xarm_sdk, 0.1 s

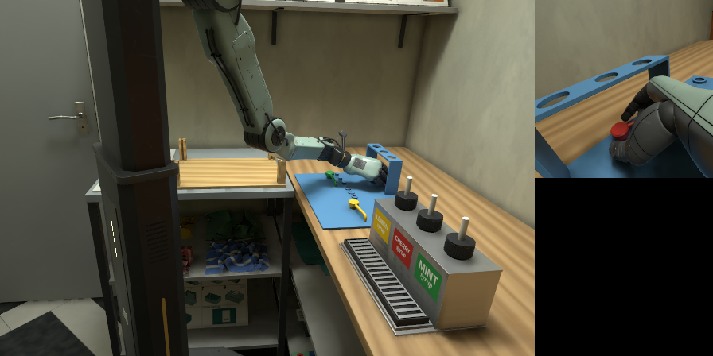R 778 29 32, 77 3 -63, 15 -98 14, 26, tips 19 25 149, 20 87 150, 8 52 90, -14 48 80. Base. Camera -309 -800 533, 53 77 -37, 83 -56 3
arm.set_servo_cartesian([778.0, 28.9, 32.4, 168.0, -49.6, 17.8])
arm.set_gripper_position(192)
arm.move_thumb(19.1, 24.6, 148.5)
arm.move_index(19.7, 87.2, 150.1)
arm.move_middle(7.9, 52.5, 89.5)
arm.move_ring(-13.5, 48.4, 79.9)
base.move(0.0, 0.0, 0.0)

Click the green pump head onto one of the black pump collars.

arm.set_servo_cartesian([778.0, 29.0, 32.4, 168.0, -49.6, 17.8])
arm.set_gripper_position(140)
arm.move_thumb(19.1, 29.5, 148.5)
arm.move_index(19.6, 82.3, 150.1)
arm.move_middle(7.8, 52.5, 89.7)
arm.move_ring(-13.5, 48.5, 80.1)
